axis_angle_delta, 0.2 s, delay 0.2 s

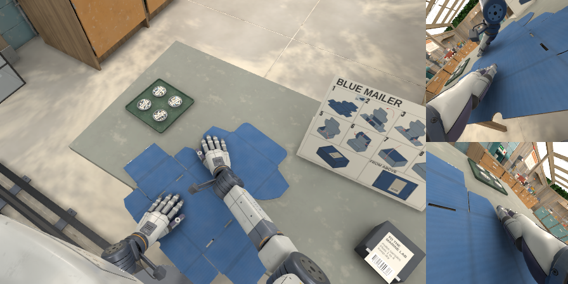R 547 -18 742, 22 15 -96, 77 57 26, 29, tips 55 104 74, 27 143 98, 5 154 102, -17 144 98, -40 124 84. L 283 30 748, 22 -2 -97, -97 9 -22, 29, tips 55 -104 74, 27 -142 99, 4 -153 102, -18 -144 99, -39 -121 88. Base. Camera 138 -201 1656, 47 21 -86, 39 -92 -1

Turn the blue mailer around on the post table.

right position: -0.5 3.2 -1.5; rotation: -0.56 0.82 0.13 5.2; gripper: 1.4; index: 0.2 -0.4 0.4; middle: 0.5 -1.4 1.4; ring: 0.2 -0.4 0.4; little: 0.0 0.1 -0.1
left position: 0.6 -0.5 -0.8; rotation: 0.09 0.84 0.53 3.2; gripper: 1.4; thumb: 0.0 0.0 0.0; index: 0.0 -0.1 -0.3; middle: 0.6 1.3 1.2; ring: -0.1 0.0 0.0; little: -0.1 -0.2 -0.3
